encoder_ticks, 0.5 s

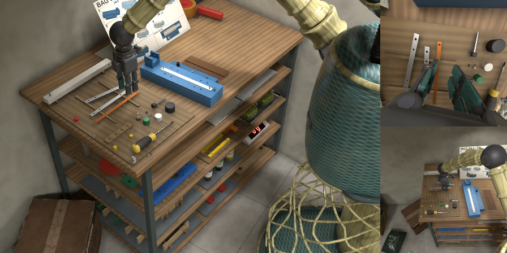R joints 136 11 4 93 -16 -45 -32, 808 -288 96, -1 0 -100, -63 78 1, 32. Torso joints 578. Base. Camera 601 1130 1276, -1 -71 -70, -100 1 0
3595,2178,2098,3104,1865,1538,1683,32,578,0,0,2048

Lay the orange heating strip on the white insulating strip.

3542,2187,2133,3047,1832,1531,1598,32,578,0,0,2048
